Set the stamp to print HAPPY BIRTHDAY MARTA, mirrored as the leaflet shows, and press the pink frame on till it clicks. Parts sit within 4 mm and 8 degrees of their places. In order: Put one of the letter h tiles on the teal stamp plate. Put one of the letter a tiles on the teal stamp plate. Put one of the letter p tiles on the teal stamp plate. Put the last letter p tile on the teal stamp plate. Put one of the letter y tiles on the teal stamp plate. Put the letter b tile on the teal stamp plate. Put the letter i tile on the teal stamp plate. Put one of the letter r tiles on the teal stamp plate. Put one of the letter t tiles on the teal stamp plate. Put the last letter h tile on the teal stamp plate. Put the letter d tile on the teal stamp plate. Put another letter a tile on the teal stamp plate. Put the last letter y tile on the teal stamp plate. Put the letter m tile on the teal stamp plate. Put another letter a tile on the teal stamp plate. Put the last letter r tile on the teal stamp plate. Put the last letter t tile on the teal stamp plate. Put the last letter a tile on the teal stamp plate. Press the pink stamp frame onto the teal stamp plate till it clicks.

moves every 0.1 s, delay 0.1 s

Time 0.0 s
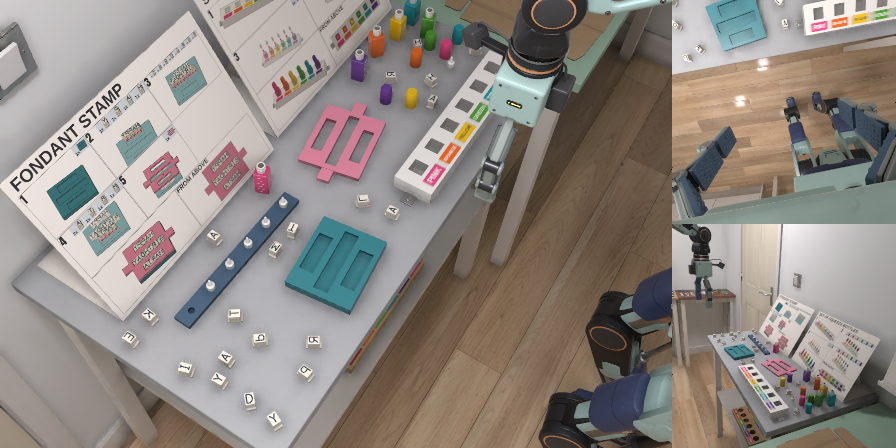C557 R557709412500600500546500589138e639609397

hold
B504502498
B513508494
B525517489
B536524484
B544528481
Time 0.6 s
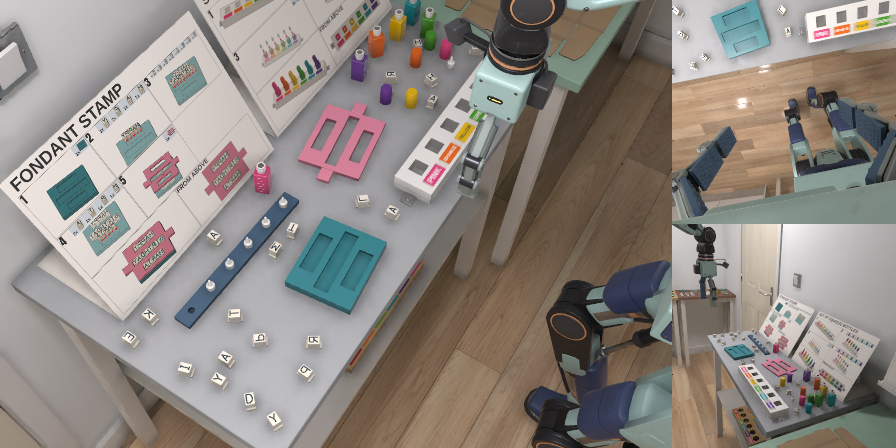C557 R549709413500600500548500588138e633609397

B547530479
B546529480
B542526482
B533521486
B521514490
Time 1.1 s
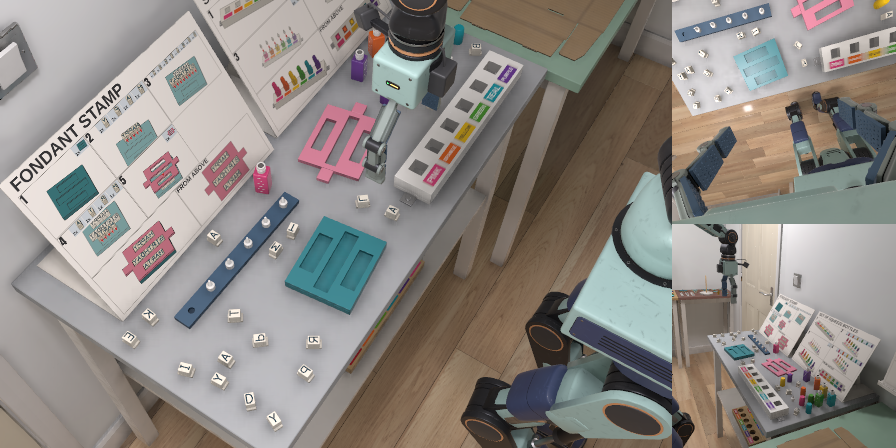C557 R522710419500600500554500584138e604609397

B509506495
hold
hold
hold
hold
